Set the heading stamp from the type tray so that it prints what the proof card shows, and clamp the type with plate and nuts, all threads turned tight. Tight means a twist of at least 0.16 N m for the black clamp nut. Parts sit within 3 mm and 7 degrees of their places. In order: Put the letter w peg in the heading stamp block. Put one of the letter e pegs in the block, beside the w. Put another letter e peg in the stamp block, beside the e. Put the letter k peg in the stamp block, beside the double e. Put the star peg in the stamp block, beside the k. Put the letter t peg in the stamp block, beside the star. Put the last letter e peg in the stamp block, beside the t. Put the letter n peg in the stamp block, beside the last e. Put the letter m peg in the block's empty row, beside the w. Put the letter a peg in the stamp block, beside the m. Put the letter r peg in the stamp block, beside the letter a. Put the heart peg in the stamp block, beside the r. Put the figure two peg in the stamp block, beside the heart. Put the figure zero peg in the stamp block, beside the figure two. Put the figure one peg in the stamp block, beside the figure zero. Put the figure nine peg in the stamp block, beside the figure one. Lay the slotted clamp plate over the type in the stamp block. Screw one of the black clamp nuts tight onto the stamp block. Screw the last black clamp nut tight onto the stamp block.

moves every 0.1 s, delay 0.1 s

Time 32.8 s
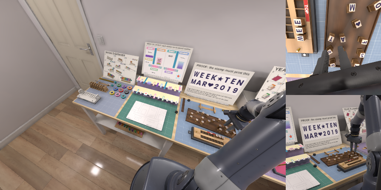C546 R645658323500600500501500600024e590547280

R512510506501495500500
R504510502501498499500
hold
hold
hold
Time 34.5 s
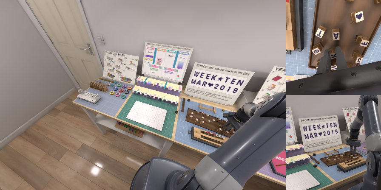C546 R650669326500600500492500600014e598556286

R499486499
R500476499
R498470498500501500500
R491474496500503500500
R483483493500506500500
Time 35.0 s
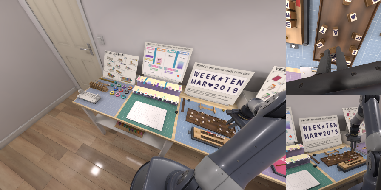C546 R649658325500600500493500600014e594552283

R472492488500511500500
R462498483500515500500
R454499480500518501500
R450499479500520501500
R457500482500517500500
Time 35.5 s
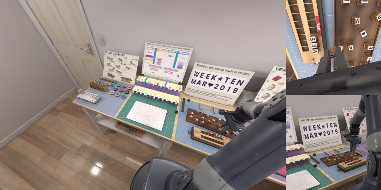C546 R630655317500600500520500598014e583541277

R467501485500513500500
R478504490500509501500
R489506495500504501500
R496508498
R499508499500501500500
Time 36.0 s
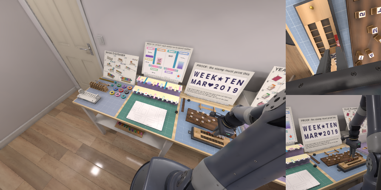C546 R617657312500600500537500593014e574536272

R500505500
R500502499
R500500499
hold
hold
R501501499500499500500
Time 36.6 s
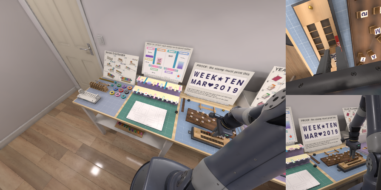C546 R617659312500600500538500593014e575537273

R503503498
R503505498
R501505499
R500505500
R500505500
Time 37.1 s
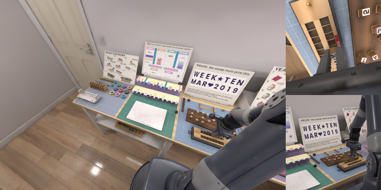C546 R618661311500600500537500593014e577538274

R500505500
R500505499
R500504499
hold
hold
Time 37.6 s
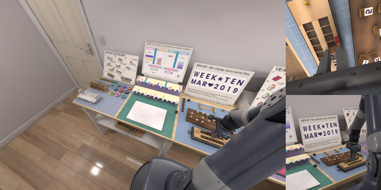C546 R618664311500600500537500593014e578539275

R500500500
hold
R500500500500500500510
hold
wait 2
R499497499
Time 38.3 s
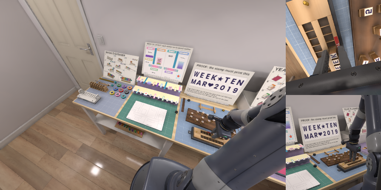C546 R618664311500600500537500593024e579539276

R499492499
R500488500500499500500
R501485501500496500500
R500487504500491500500
R501493510500482500500
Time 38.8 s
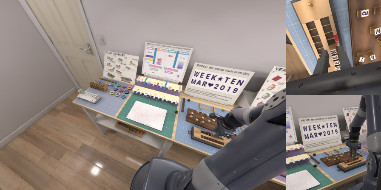C546 R618659312500600500533500595024e576537274

R502498516500471500500
R502500520500461500500
R502499524500455500500
R503499526500452499500
R503500526500451499500
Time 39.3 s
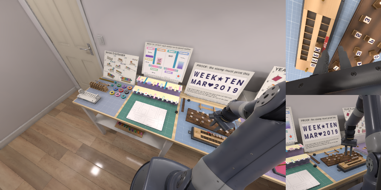C546 R619658323500600500467500594024e577539278

R503500525500451500500
R503500526500450500500
R503499526501451500500
R502499526500451500500
R503500525500451500500
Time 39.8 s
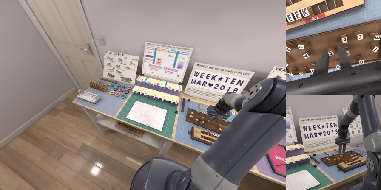C546 R621658337500600500404500529024e579544286

R503500526500450500500
R503499526501451500500
R502499525501452500500
R502499523500454499500
R503501520500461499500
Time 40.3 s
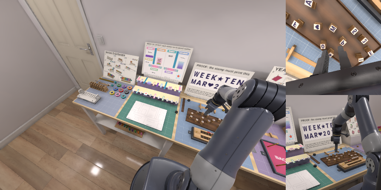C546 R622658351500600500419500441024e581550294

R502505515501470500500
R501508510501480500500
R500510505500490500500
R500509501
hold
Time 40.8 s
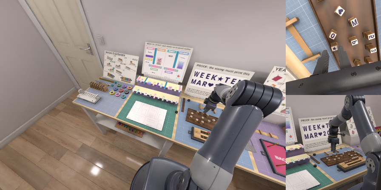C546 R623662358500600499450499413024e583556300

hold
hold
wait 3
R500499498
hold
hold
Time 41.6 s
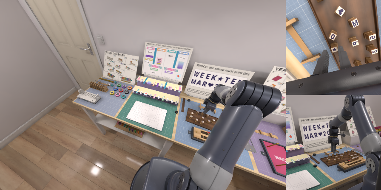C546 R623662357500600500450500414024e583556300

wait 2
R499499498
R499499498501499500500
R500500497
R500505497500499500500
R500509498
R500513499
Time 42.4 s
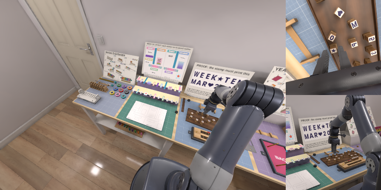C546 R623663357500600500451500413024e583556299

R500514500500500500476
R499509499
hold
R500499499
R500498500
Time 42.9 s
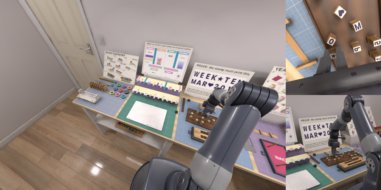C546 R623669356500600500451500413014e584558301

R500492499
R500484499
R500474498500501500500
R499468497500504500500
R498474493500512500500
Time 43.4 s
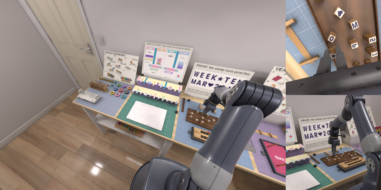C546 R623662356500600500450500413014e583555299

R497487488500522500500
R496495481500535500500
R494498476500545500500
R494499474500549501500
R494500473500552501500
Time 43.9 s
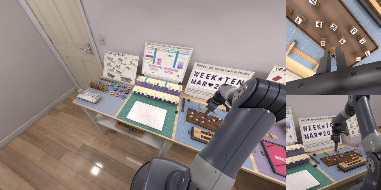C546 R621655349501600500414501450014e579548292

R494500473500553501500
R493499472500554500500
R494499472499554500500
R494500472499553501500
R494500472500554501500
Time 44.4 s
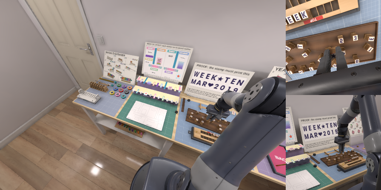C546 R618655334500600500411500545014e576542284

R494499473500553500500
R493499473500554500500
R493500474500552500500
R495500475500548500500
R496500479500540500500
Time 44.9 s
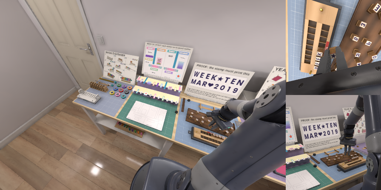C546 R614655320500600500492500600014e573537275

R497502486500528500500
R498505492500516500500
R499509496500507501500
R500510499500502500500
R500506500
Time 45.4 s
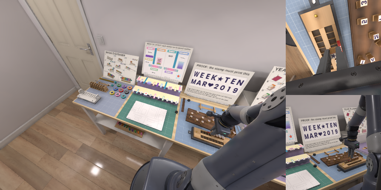C546 R613657313500600500537500593014e573536273

hold
hold
R500501499
R502503499
R503504500
R502504500
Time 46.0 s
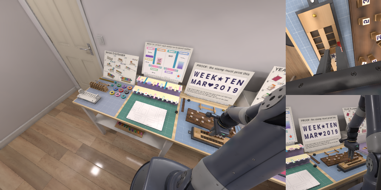C546 R613660313500600500537500593014e574537274

R500504499
R500504499
R500504500
R500505500
R500505499
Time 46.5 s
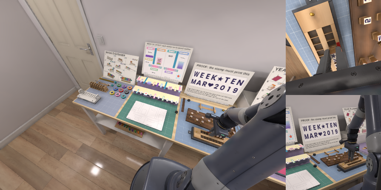C546 R614662313500600500537500593014e576538275

R500505499
hold
R499501500
R500500500
hold
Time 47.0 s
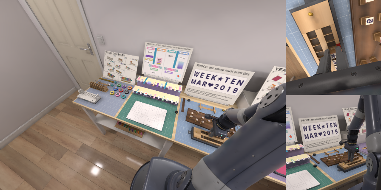C546 R614664313500600500537500593014e576538276

hold
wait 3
R499500499500500500510
hold
hold
R500499500
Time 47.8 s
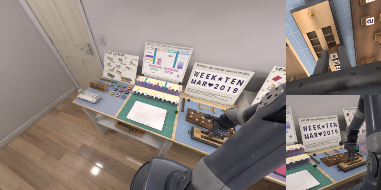C546 R613664313500600500537500593024e576538276

R500497500
R500491500
R501487500500499500500
R503486501500495500500
R509489502500488500500
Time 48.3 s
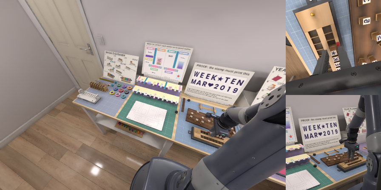C546 R614660313500600500535500594024e575537275

R516494505501478500500
R523499508500467500500
R530499511500457500500
R534500512500452500500
R533500512500453499500
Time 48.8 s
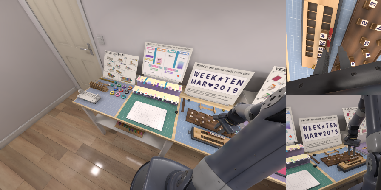C546 R626658317500600500478500597024e579539276

R528501510500460499500
R521504508500469499500
R513508505500480500500
R506510502500490500500
R502509500
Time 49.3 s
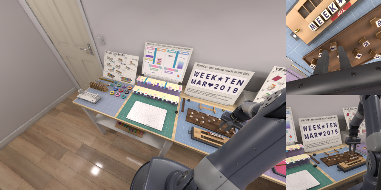C546 R638661322499600500427500569024e588546281

hold
hold
hold
R500503500
R500506501500499500500
R500510501
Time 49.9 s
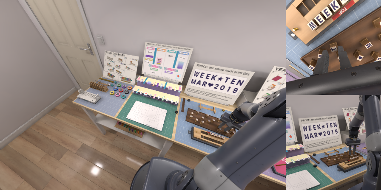C546 R638663322500600500426500568024e589548282

R500512500
R500511500
R499507500500500499476
R499503500
hold
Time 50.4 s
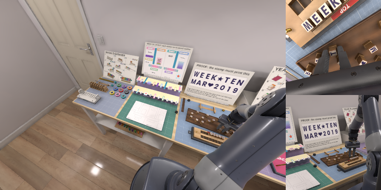C546 R638669322500600500426500567018e591550284

hold
R500499499
R500493499
R500485499
R499475499
R498470499500498501500
